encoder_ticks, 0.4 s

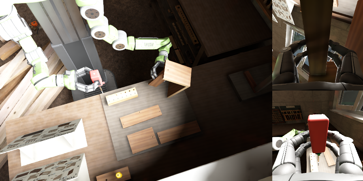R joints -13 -36 64 98 95 -93 69, 400 112 1257, 18 97 -17, 98 -18 0, 35, tips 19 -24 146, 18 26 146, -18 27 146, -18 -24 146. L joints 79 3 21 57 135 -132 -123, 385 482 1011, 89 -45 -2, 42 85 -32, 53, tips 20 33 146, 18 -35 146, -18 -34 146, -18 35 146. Torso joints 827. Base. Camera 901 188 2208, -37 10 -92, 30 95 -2
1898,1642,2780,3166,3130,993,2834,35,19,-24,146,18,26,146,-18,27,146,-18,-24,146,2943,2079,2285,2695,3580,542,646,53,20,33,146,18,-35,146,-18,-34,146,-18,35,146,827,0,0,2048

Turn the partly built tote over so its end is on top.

1899,1641,2780,3168,3132,993,2833,20,19,15,124,17,-26,114,-19,-26,114,-19,26,112,2960,2133,2211,2635,3600,457,414,38,19,-7,128,18,21,115,-18,21,116,-18,-21,116,827,0,0,2048
